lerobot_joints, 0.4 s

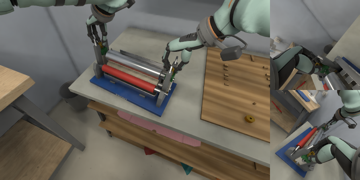R joints 99 73 -59 113 122 -74 26, 517 -114 149, 0 0 -100, 50 87 0, 10, tips 13 28 105, 18 52 105, 4 48 105. L joints 132 38 -106 68 128 -115 149, 660 129 151, 0 1 -100, -50 -86 0, 10, tips 13 -26 105, 18 -48 105, 4 -49 105. Torso joints 125. Base. Head 0 34. Camera 234 -1 401, 62 0 -78, 0 -100 0
{"right_j1.pos": 98.8, "right_j2.pos": 73.0, "right_j3.pos": -58.6, "right_j4.pos": 113.2, "right_j5.pos": 121.6, "right_j6.pos": -74.3, "right_j7.pos": 26.0, "right_grip.pos": 12, "right_thumb_x.pos": 12.7, "right_thumb_y.pos": 27.6, "right_thumb_z.pos": 105.0, "right_index_x.pos": 17.9, "right_index_y.pos": 51.8, "right_index_z.pos": 104.9, "right_middle_x.pos": 3.8, "right_middle_y.pos": 48.2, "right_middle_z.pos": 105.5, "left_j1.pos": 132.1, "left_j2.pos": 37.9, "left_j3.pos": -106.2, "left_j4.pos": 68.3, "left_j5.pos": 128.4, "left_j6.pos": -114.8, "left_j7.pos": 148.8, "left_grip.pos": 12, "left_thumb_x.pos": 12.8, "left_thumb_y.pos": -25.9, "left_thumb_z.pos": 104.9, "left_index_x.pos": 18.1, "left_index_y.pos": -47.9, "left_index_z.pos": 104.9, "left_middle_x.pos": 3.8, "left_middle_y.pos": -49.1, "left_middle_z.pos": 105.3, "t1.pos": 125.2, "forward.pos": 0.0, "left.pos": 0.0, "turn_left.pos": 0.0, "pan.pos": 0.0, "tilt.pos": 34.4}

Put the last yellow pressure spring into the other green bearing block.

{"right_j1.pos": 98.8, "right_j2.pos": 73.0, "right_j3.pos": -58.6, "right_j4.pos": 113.2, "right_j5.pos": 121.6, "right_j6.pos": -74.3, "right_j7.pos": 26.0, "right_grip.pos": 21, "right_thumb_x.pos": 12.6, "right_thumb_y.pos": 24.4, "right_thumb_z.pos": 105.1, "right_index_x.pos": 17.9, "right_index_y.pos": 55.0, "right_index_z.pos": 104.9, "right_middle_x.pos": 3.8, "right_middle_y.pos": 51.3, "right_middle_z.pos": 105.5, "left_j1.pos": 132.1, "left_j2.pos": 37.9, "left_j3.pos": -106.2, "left_j4.pos": 68.4, "left_j5.pos": 128.5, "left_j6.pos": -114.8, "left_j7.pos": 148.9, "left_grip.pos": 21, "left_thumb_x.pos": 12.8, "left_thumb_y.pos": -22.7, "left_thumb_z.pos": 105.0, "left_index_x.pos": 18.1, "left_index_y.pos": -51.1, "left_index_z.pos": 104.9, "left_middle_x.pos": 3.8, "left_middle_y.pos": -52.3, "left_middle_z.pos": 105.4, "t1.pos": 125.1, "forward.pos": 0.0, "left.pos": 0.0, "turn_left.pos": 0.0, "pan.pos": 0.0, "tilt.pos": 34.4}
